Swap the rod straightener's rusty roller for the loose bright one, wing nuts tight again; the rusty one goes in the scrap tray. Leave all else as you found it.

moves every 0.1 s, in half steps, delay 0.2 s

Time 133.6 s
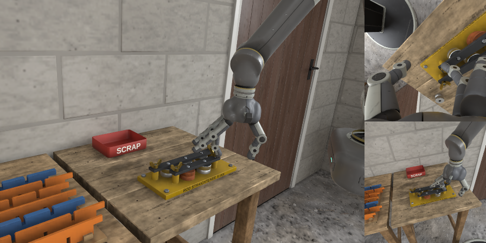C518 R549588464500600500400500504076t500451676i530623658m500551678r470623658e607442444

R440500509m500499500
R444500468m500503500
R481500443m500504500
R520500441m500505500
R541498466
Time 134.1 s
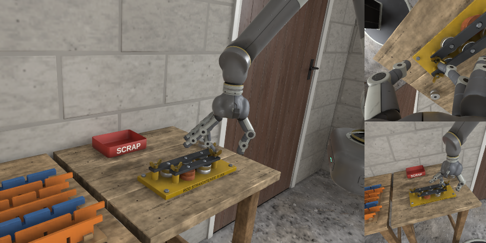C518 R539588467500600500400500504069t500451676i530623658m500544678r470623658e601444445

R545498495m500501500
R534500511
R518500515t500502497m500498498
R507492507t500507499i500500499m500489499r500500499
R500484497t500503495i500501499m500497495r500501499
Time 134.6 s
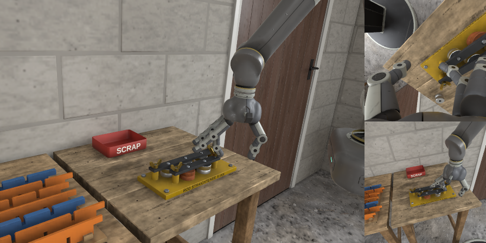C518 R548588462500600500400500504072t500452676i530623658m500547678r470623658e608442442

R491482496t500503500m500495499
R482486502t500510498i500499500m500486497r500499500
R466492510t500502494i500503497m500499493r500503497
R451498514t500500493i500504496r500504496
R444504517t500498492m500506493
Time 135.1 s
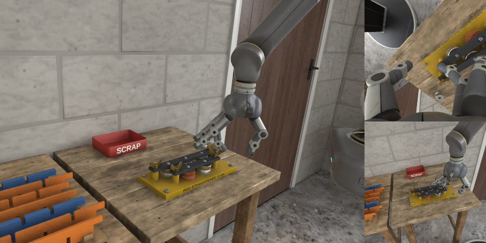C518 R546584462500600500400500504050t500460673i530619662m500533674r470619662e608442442

R448506515t500500494m500500493
R461506510m500497493
R477506506t500503495m500496495
R490504503t500501497m500496498
Rt500502496
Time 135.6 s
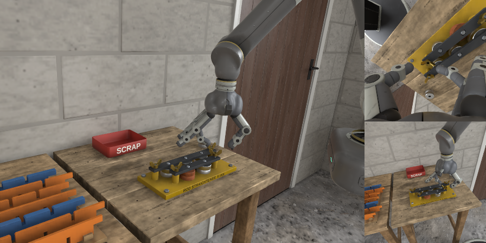C518 R533585466501600500400501504050t500461662i530620661m500535662r470620661e598445446

R500500500t500502498
Rt500503499m500498499
Rt500503501
Rt500503501m500499500
Rt500503499i500504496m500494498r500504496
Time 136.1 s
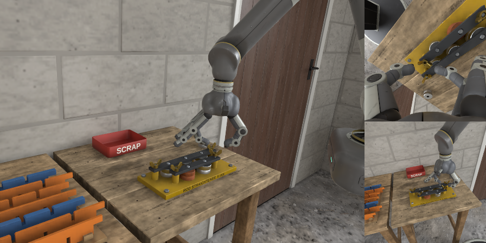C518 R532586466500600500400500504042t500465658i530620661m500531660r470620661e598446446

Rt500502500i500505496m500499500r500505496
Rt500501500
hold
Ri500504496r500504496
hold
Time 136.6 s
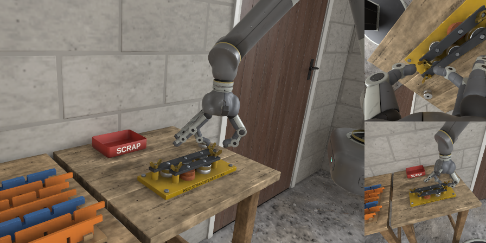C518 R532586466500600500400500504038t500468658i530623659m500529660r470622659e598446446

R500506500500502500500
R500516500500508500500i500504496m500501500r500504496
R500520500500508500500i500503497r500503497
R500514500500504500500
Rt500506500m500495500
Rm500495500
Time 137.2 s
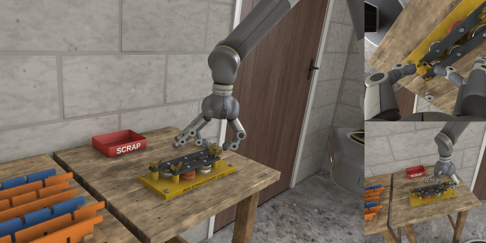C518 R532589466500600500400500508039t500468658i530621660m500530660r470621660e596447447

hold
Rt500498500m500499500
Rt500501498i500503497m500496498r500503497
Rt500504497i500499500m500491496r500499500
Rt500507497i500495504m500488495r500495504
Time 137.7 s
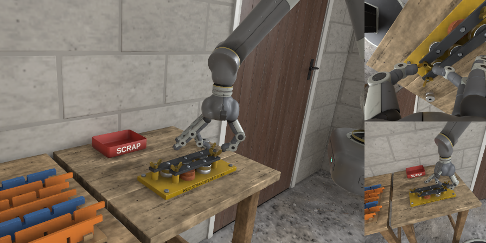C518 R532589466500600500400500508032t500471658i530620661m500526660r470620661e596447447

Ri500494505r500494505
R500500500500496500500i500495504r500495504
R500500500500486500500t500508497i500496503r500496503
R500498500500480500500
R500496500500478500500i500497502r500497502
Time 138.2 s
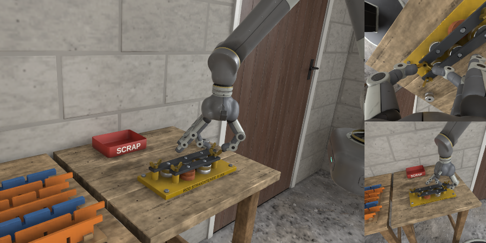C518 R532589466500600500400500504031t500471658i530611668m500526660r470611668e596447447

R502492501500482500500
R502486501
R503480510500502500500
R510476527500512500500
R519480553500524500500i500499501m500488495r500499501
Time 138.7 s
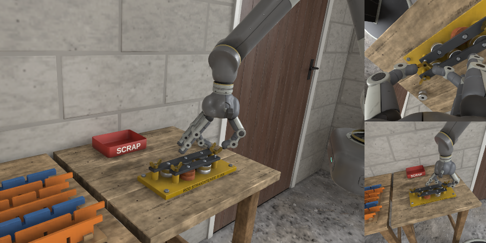C518 R533586467500600500400500492031t500471658i530608670m500526660r470608670e598446447

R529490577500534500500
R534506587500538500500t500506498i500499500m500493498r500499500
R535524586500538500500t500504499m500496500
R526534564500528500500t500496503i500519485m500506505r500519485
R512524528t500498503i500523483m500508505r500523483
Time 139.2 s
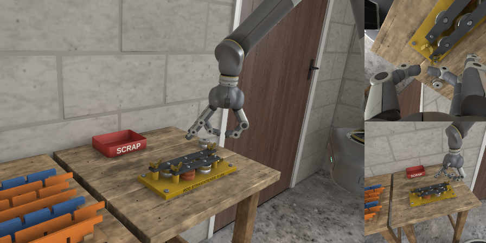C518 R540586487500600500403500523010t500480655i530603673m500513655r470603673e600446452

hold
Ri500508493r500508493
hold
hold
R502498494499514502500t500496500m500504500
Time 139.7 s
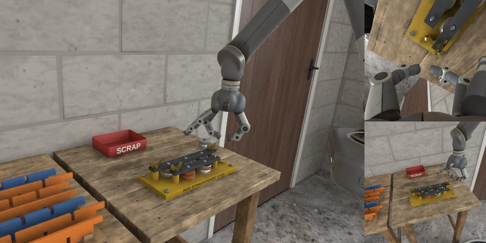C518 R542589491500600500404500528019t500477658i530625657m500520660r470625657e598447454

R503496485496530502500
R507494476494548505500t500497500
R509494470493562507500
R509496467493566507500
R509502467494566508500
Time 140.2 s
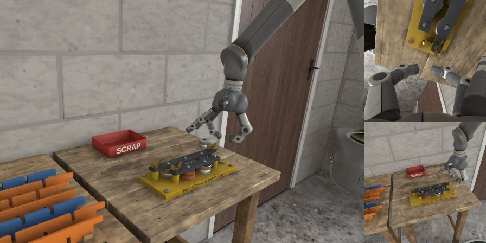C518 R543588486496600497419498559026t500474658i530625657m500524660r470625657e601445451

R507508469496562509500
R509512470496560509500
R509514470497558508500
R505518472497552508500
R495528482500540507500
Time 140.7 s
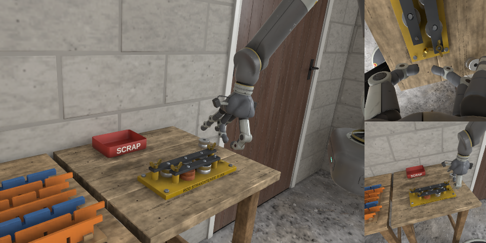C518 R545590477486599498468497595026t500474658i530625657m500524660r470625657e605443446

R485538494500526503500
R478538499499512502500
R478534504
R481528506502500501500
R484524506
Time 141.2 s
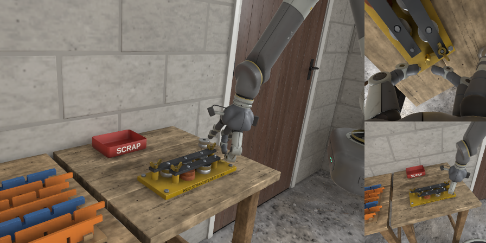C518 R541599475483598501490497599026t500474658i530625657m500524660r470625657e597446448

R486518502
R490512503t500506500m500496500
Rm500495500
Rm500495500
Rt500503500m500495500
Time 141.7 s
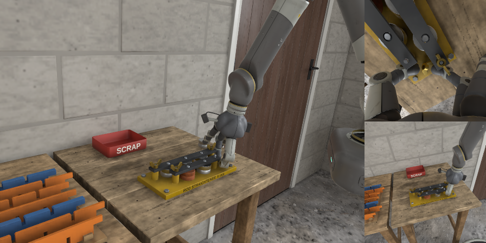C518 R538604476483598502490496599020t500478658i530625657m500521660r470625657e591449451

Rt500502500m500495500
Rt500503500m500495500
Rt500503500m500495500
Rt500504500m500495500
Rt500499500m500498500
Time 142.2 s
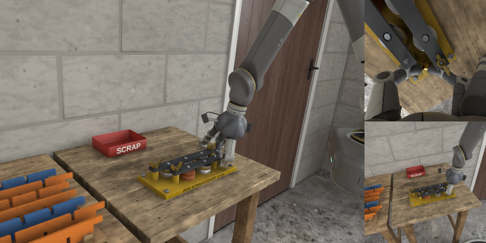C518 R538604476482598502490496599009t500481658i530625657m500514660r470625657e592449451

Rt500501498i500498501m500498498r500498501
R500502500t500502498i500494505m500496497r500494505
Ri500493506r500493506
Rt500503499i500492506m500496499r500492506
Ri500492506m500496499r500492506
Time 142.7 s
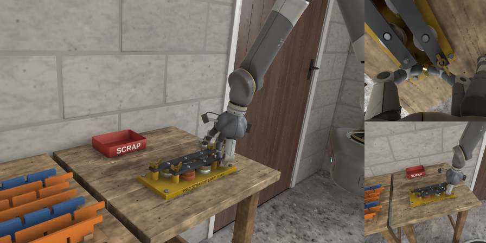C518 R538604476482598502490496599007t500482658i530620661m500513659r470620661e591449451

Ri500492506r500492506
Ri500492505r500492505
R500498500i500492505m500496498r500492505
R503498500i500493504r500493504
R503494500t500503498i500493504r500493504
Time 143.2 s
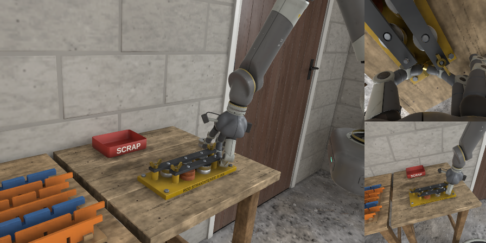C518 R538604476482598502490496599007t500482658i530607670m500512660r470607670e592449451

R506490499
R512482496
R521474495
R530470502499504502500
R540476513499510502500
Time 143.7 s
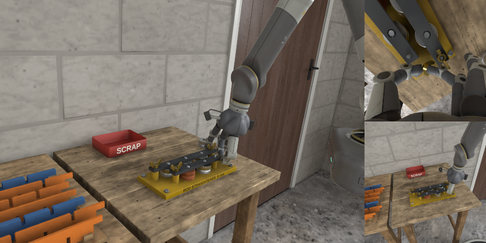C518 R540601475482598502490496599006t500483657i530601673m500512660r470601674e594448449

R545488529499514502500
R548502539500518503500
R544516538500518503500
R537530531499514502500
R521538519500508500500
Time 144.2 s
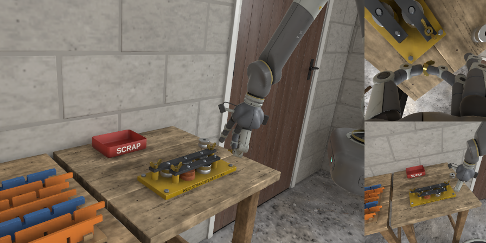C518 R553598483480598504504497600006t500483657i530601674m500512660r470601674e605444450

R509538509
R503528502502502501500
R502518501
R500510500
R498506499
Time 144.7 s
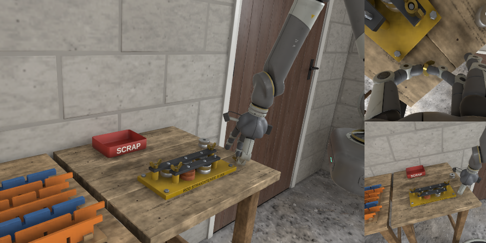C518 R556606486479598505508497600006t500483657i530601674m500512660r470601674e601448460

hold
Rt500502500
Ri500502499r500503499
Ri500503498r500503498
Ri500502499m500497498r500501499
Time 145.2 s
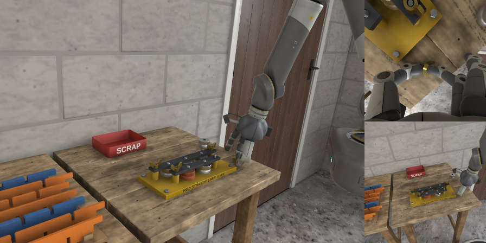C518 R556607486479598506508496600006t500482658i530601673m500512660r470601673e601448461

Rt500501500i500499500m500499500r500499500
Rt500499500i500498501m500501500r500498501
Rt500498500m500502500
R500502500t500496500m500503500
Rt500495500m500504500
Rt500490500i500510494m500510500r500511493
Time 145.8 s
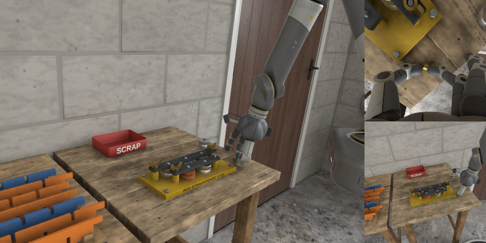C518 R556607486479598505508496600009t500481658i530602673m500514660r470601673e601448461

Rt500490500i500514491m500508500r500515490
Rt500491500i500518488r500516490
Rt500493501i500513491r500511492
R500500500i500509493m500501500r500509493
R500496500r500506495
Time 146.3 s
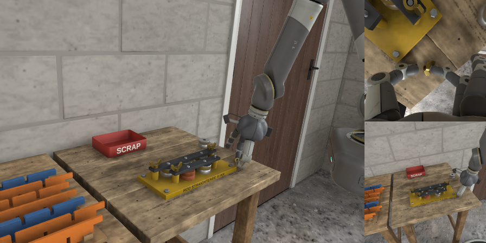C518 R556607486479598505508496600028t500471657i530618662m500523660r470617663e601448461

R500492500t500499502
R500486500t500503501i500503497
R500476500t500499500i500503497m500506500
R500452500500504497500
R499434502498512496500t500498500i500503497e534474434
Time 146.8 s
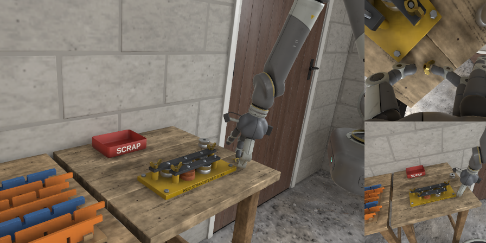C518 R556605486479598505508496600031t500469658i530622659m500524660r470624657e603446457

R497448500497524493500i500504496e524482448
R500476503498536489500e497494466
R499488502498540486500
R497488500498540486500
R499490502495552487500
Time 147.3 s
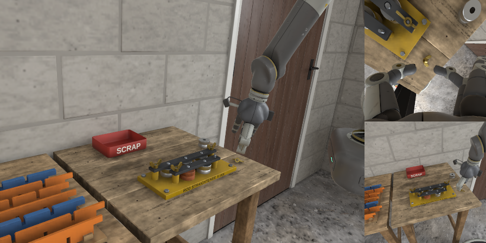C518 R556593486487599507529497596039t500467658i530622659m500530660r470624657e606443444

R497496505490574483500
R495500507483588478500
R497500508479592481500
R500500507476594486500
R503500507474594492500
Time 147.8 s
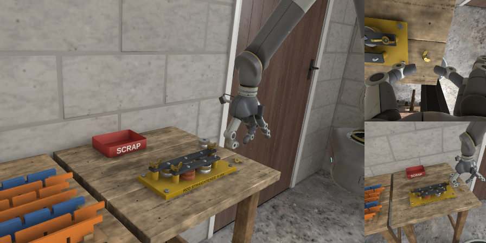C518 R556591487506600499582496558039t500467658i530622659m500530660r470624657e594447443

R501504508473590496500
R503508507476584500500
R504516505479572502500
R503528502485550504500
R500530503492530504500
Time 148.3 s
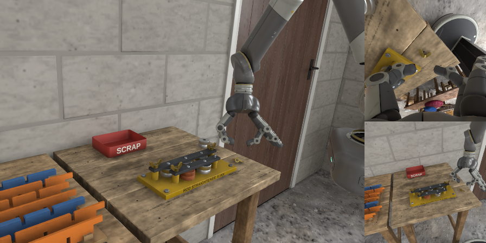C518 R556592488500596473598495483039t500467658i530622659m500530660r470624657e588451450

R500524500496512502500
R501514498499502502500
R500508500
R502504501
R500502500
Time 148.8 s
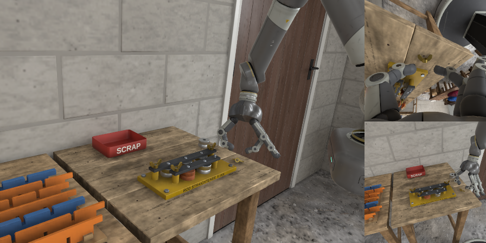C518 R556599488490594467590495457039t500467658i530622659m500530660r470624657e584454457

hold
hold
hold
hold
R502510501
R502520501500498500500
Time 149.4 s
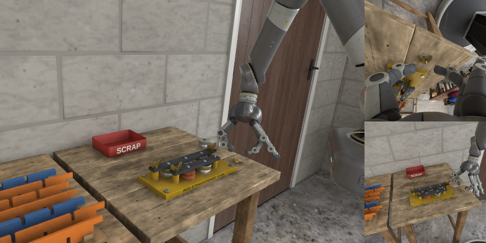C518 R556599488490594467590495458039t500467658i530622659m500530660r470624657e584455457

R502526504
R502528504
R502522501
R500516500
R500510500
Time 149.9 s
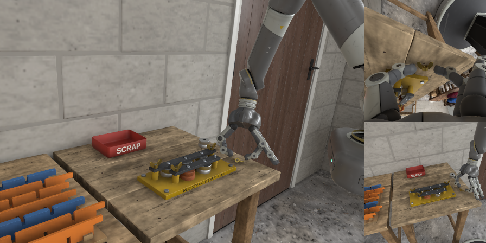C518 R557605489490594466591495459039t500467658i530622659m500530660r470624657e581458460

R500506500
hold
hold
Rt500505500i500503497m500496500
Rm500495500
Rt500505500m500495500
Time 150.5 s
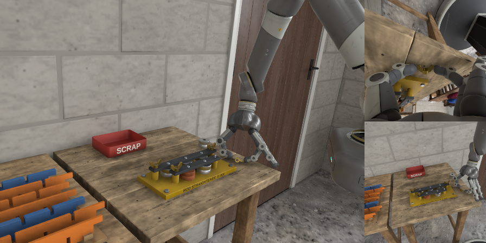C518 R556607489490594467591495459037t500469658i530622659m500529660r470624657e580459461

Rt500499501i500503497m500499500
Rt500500499i500502498m500497498r500498501
Rt500501499i500498502m500495497r500493506
Rt500502499i500495504m500495498r500493506
Ri500494505r500492506
Ri500495504r500492506
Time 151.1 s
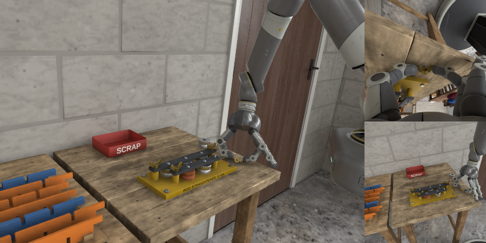C518 R556607489490594467591495459032t500470657i530618663m500526659r470619662e579459461

Ri500497502r500492506
Rr500492505
Rt500503499i500498501r500493505
Ri500497502r500495503
R502500501i500496503r500495503
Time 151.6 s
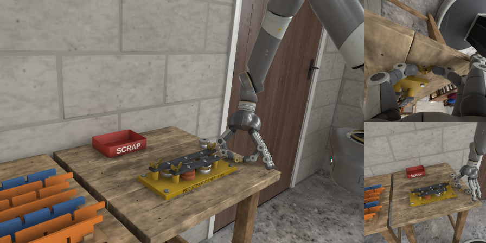C518 R556607489490594467591495459032t500470657i530612668m500526659r470608670e579459461

R502496501i500495503r500498501
R500488500i500499501m500496499r500498501
R501468498t500502500i500503498m500498500r500500499
R501450498500498500500r500503498
R500440497501486498500i500506496r500505497
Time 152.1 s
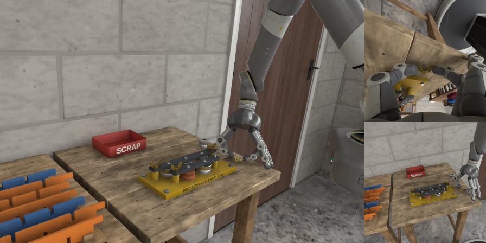C518 R557604489490594467591495458032t500471657i530609669m500526660r470603673e582457459

R498442499505472496500i500506495m500497499r500505497
R497458498508456496500
R498476496508444496500t500502499i500502499m500496498
R498490496510440497500t500503499i500495503m500495498r500499501
R496496495511438498500i500493504r500497502
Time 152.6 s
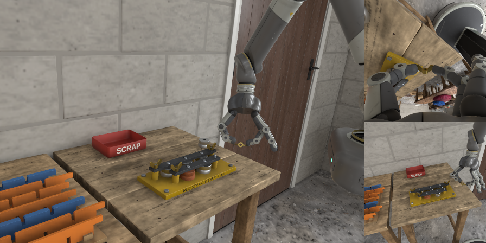C518 R557591488502596471599494489032t500471658i530615665m500526660r470608669e588451451

R499498494511436498500i500494504r500495503
R499498494512436501500i500493504r500495503
R499496494510436502500i500492504r500495502
R500496493510436502500i500494503r500496502
R500498493511438505500i500496502
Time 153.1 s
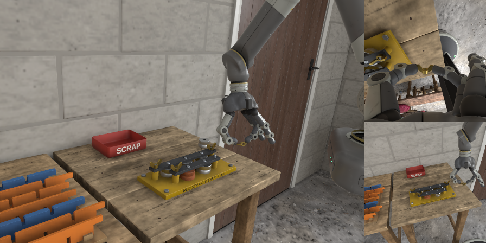C518 R557590487515598487587493548032t500471658i530604672m500526660r470602673e589449446

R499496494510438507500
R502496494510438507500
R502496494509436509500
R503496495506436509500
R503496495505438511500
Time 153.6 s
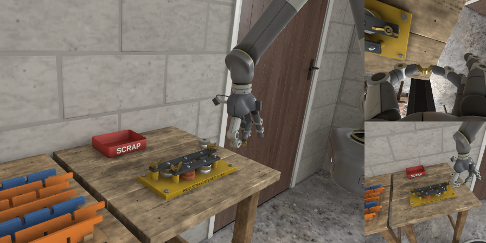C518 R557589486511599506543490590032t500471658i530600673m500526660r470600674e598445441

R502498497504440512500
R503498495504442515500
R504498498503452517500
R504500498499462519500
R501500498497466518500
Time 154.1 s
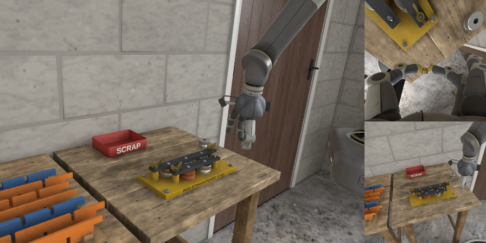C518 R557589485493599511490488599032t500471658i530600673m500526660r470600674e609441441

R503500500497474518500
R503502500496482517500
R502502501496484517500
R502502501496484517500
R503500502495484518500e518500523
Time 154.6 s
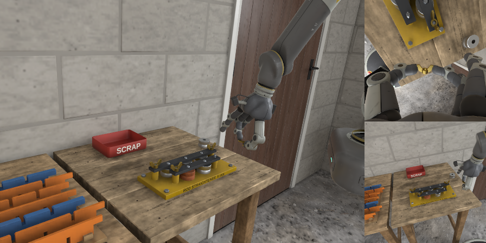C518 R557589484477597506470487595032t500471658i530600673m500526660r470600674e615440443

R502500501493486517500
R499500504492486519500
R499500504495490514500
R499500502498496506500
Rm500496499
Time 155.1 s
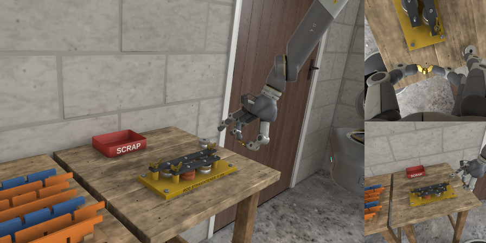C518 R557589485461592496460486590032t500471658i530600673m500526660r470600674e618441449

Rt500502499i500504498m500497500r500504498
Ri500506497m500497499r500506497
Ri500507496r500507496
R498500503498494503500i500506497r500506497e505502513
R493500510496486509500
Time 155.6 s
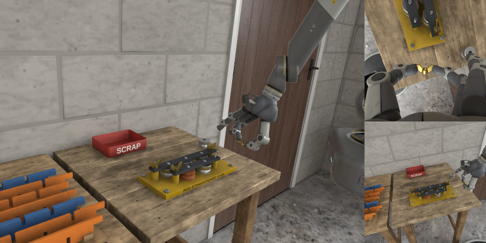C518 R557589485460592496459487590031t500471658i530605671m500526661r470605671e618441450

R488502516494476515500
R483502520491468520500i500501499r500502498
R484502523487464522500m500496499r500502498
R487504522483464525500t500503499i500499500r500500499
R492508514479470529500i500497502m500495498r500496502
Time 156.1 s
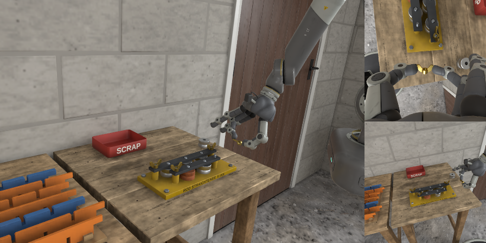C518 R553589489450584478440485579031t500471658i530610668m500526661r470610668e617445465

R499512504475478532500t500504499i500495503m500494498r500494504
R508514496473482532500i500494504r500494504
R514516490471488534500t500504498i500494503r500494503
R519522487471492534500r500495502
R519530484471494531500
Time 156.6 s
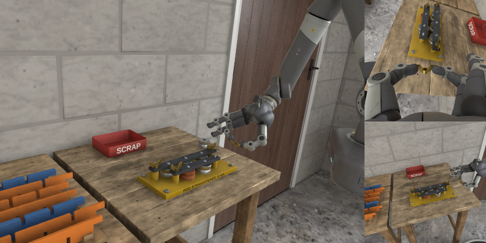C518 R553592489438562451429483568031t500471658i530604672m500526661r470604671e619457487

R516538484478496524500
R514544488488500514500
R510538490
R503526495t500503499m500495498
R500516500i500501500r500502500
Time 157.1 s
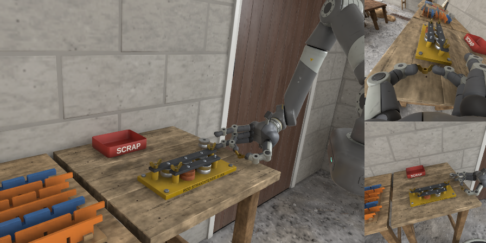C518 R558602485429536439431481569031t500471658i530601673m500526661r470600673e628481512

R500510500500500500500t500502499i500504498m500496498r500505498
Ri500506497r500506497
Ri500506496r500505497
Rr500504497
Ri500503498r500503498
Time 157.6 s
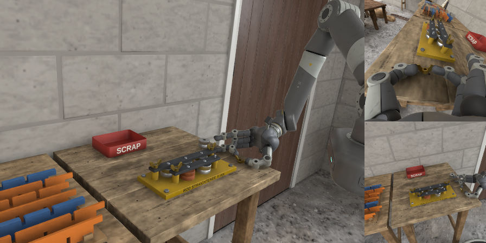C518 R558604485429536440431480569031t500471658i530606670m500526661r470606670e628483513

hold
R500500500t500501499i500501500m500498499
Rt500501500i500498501m500499500r500499501
Rt500498500i500498501m500502500
Rt500497500m500503500
Rt500495500m500505500
Rt500492501i500505497m500507500r500504497
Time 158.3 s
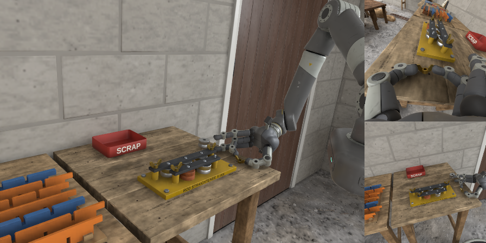C518 R558604485429537440431481569033t500471658i530607669m500527661r470608669e628483513

Rt500492501i500511493m500506499r500510493
Rt500493501i500512491m500503499r500513491
Rt500495500i500510492r500511492
Ri500507494r500507494
Ri500505496
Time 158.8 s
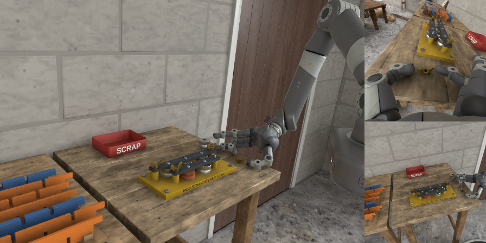C518 R557604485429537440431481569048t500462658i530618662m500534660r470619662e628483513

Rr500502498
Rt500499500r500504496
Rt500500499
Rt500501500
R500494500r500505496
R500480500t500501500
R497462500501500498500t500502500r500503497
